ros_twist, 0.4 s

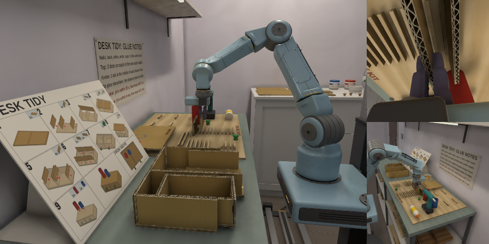R 501 -105 931, 1 0 -100, 100 3 1, 6. Base. Camera 381 976 1205, 18 -95 -26, -98 -18 -3

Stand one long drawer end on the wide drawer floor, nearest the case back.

twist: {linear: {x: 0.002, y: 0.168, z: 0.103}, angular: {x: 0.00, y: 0.00, z: 0.00}}
gripper: {position: 0.000}
cmd_vel: {linear: {x: 0.000, y: 0.000}, angular: {z: 0.000}}
